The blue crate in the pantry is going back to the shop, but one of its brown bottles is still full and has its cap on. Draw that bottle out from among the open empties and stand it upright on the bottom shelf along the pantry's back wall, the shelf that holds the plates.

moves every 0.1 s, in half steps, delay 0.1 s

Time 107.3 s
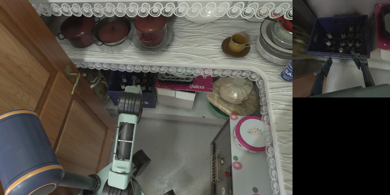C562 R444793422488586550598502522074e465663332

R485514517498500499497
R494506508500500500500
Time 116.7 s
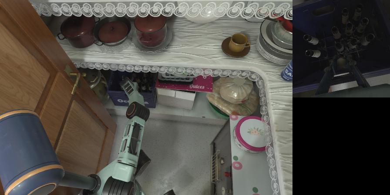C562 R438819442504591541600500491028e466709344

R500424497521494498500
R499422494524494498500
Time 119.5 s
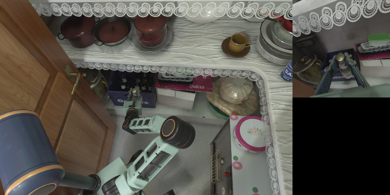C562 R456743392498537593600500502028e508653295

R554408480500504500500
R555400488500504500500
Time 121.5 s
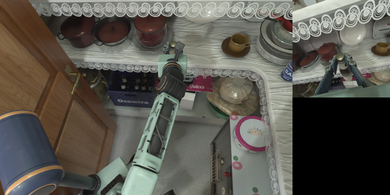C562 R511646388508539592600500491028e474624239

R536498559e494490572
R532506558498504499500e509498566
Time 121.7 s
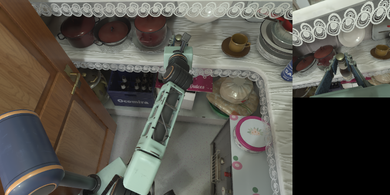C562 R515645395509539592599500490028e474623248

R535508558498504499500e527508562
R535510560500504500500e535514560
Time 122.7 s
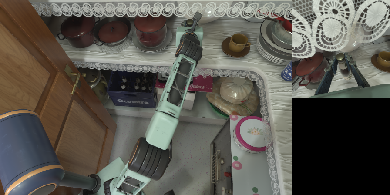C562 R528650418513542590599500486028e486629274

hold
R500498500
R500500500499502502500
R500504500
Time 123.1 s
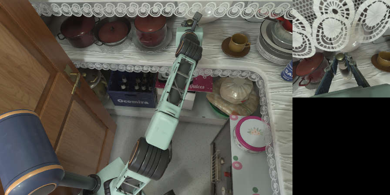C562 R528650418513542590599500486028e486629274

R498506499497500500500
R500510500494500501500
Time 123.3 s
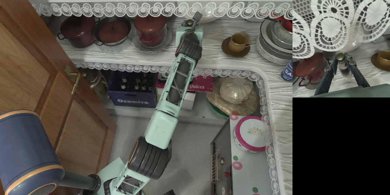C562 R528650418513543589599500485028e486629275

R500508500
R500508500
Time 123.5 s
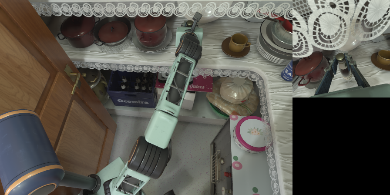C562 R528652419513545588599500485028e486629275

R501510498
R500510500
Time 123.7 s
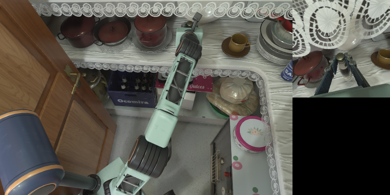C562 R528653418513545588599500485028e486629275

R498508499
R498508499
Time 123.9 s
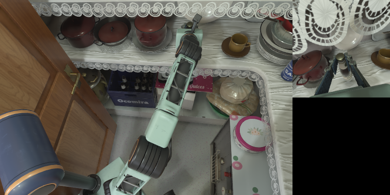C562 R528654419513545588599500485028e486629275

R498508499
R500510500
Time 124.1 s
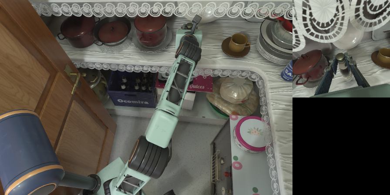C562 R528655419513545588599500485028e486629275

R500508500
R500498500
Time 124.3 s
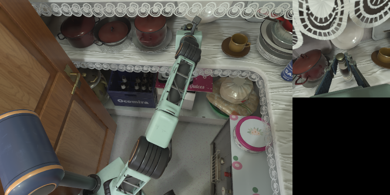C562 R528656419513545589599500485028e486629275

hold
hold
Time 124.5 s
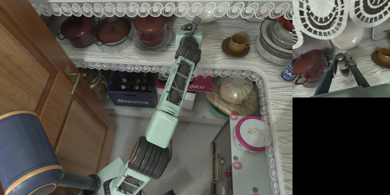C562 R528656419513545588599500485028e486629275

hold
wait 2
R500500500500500500532
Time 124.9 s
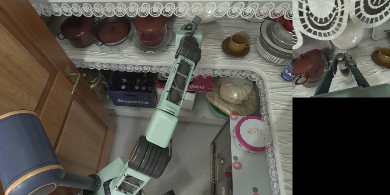C562 R528656419513545588599500485028e486629275

hold
hold
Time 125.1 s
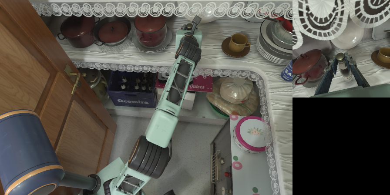C562 R528655419513545588599500485034e486629275

hold
hold
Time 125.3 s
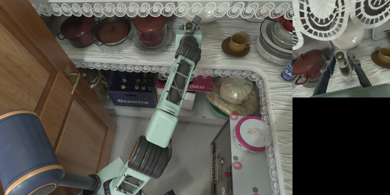C562 R528656419513545588599500485052e486629275

hold
R500500497
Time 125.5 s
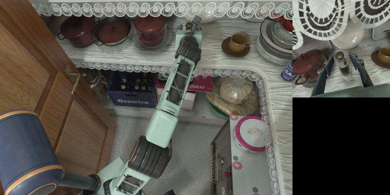C562 R528656419513545588599500485060e486629275

R498498486497500500500
R496496472494500501500
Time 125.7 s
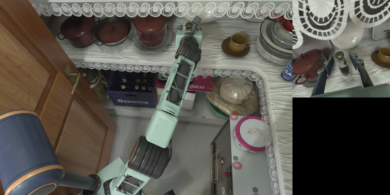C562 R528656418513545588599500485060e486629275

R491494451492500501500
R491494434489498502500
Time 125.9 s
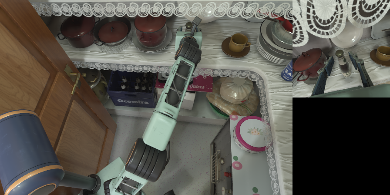C562 R527655414513547587599500485060e485628273

R489490420486498502500
R488492415483500503500
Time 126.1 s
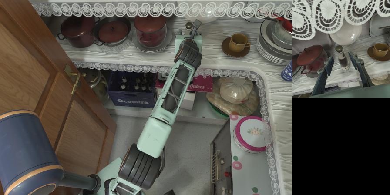C562 R526654404512552584599500485060e479624266

R485492422483500503500
R488492432486498502500
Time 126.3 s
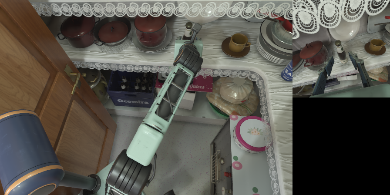C562 R525653397512556582599500485060e475623264

R492496450489498502500
R495496466
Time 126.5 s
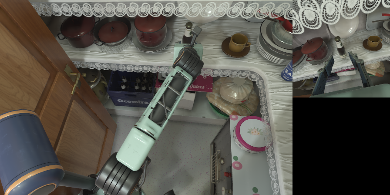C562 R524652389512560579599500486060e468621261

R496498485
hold
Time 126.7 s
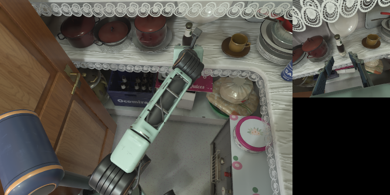C562 R524652388511561579599500486060e466620261

hold
hold
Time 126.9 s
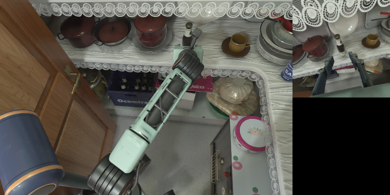C562 R524652387511561578599500486060e466620261

hold
hold
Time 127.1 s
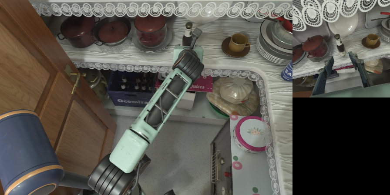C562 R524652387511561578599500486060e466620261

hold
hold
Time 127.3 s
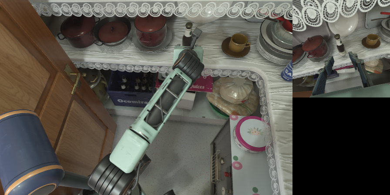C562 R524652387511561578599500486060e466620261

hold
hold
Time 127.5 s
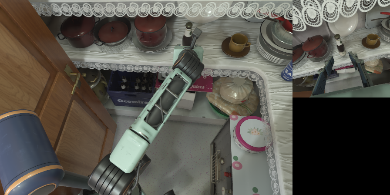C562 R524652387511561578599500486060e466620261

hold
hold
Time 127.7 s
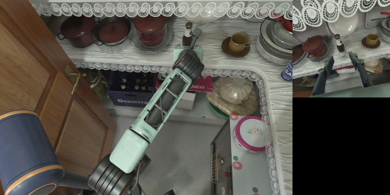C562 R524652387511561578599500486060e466620261

done
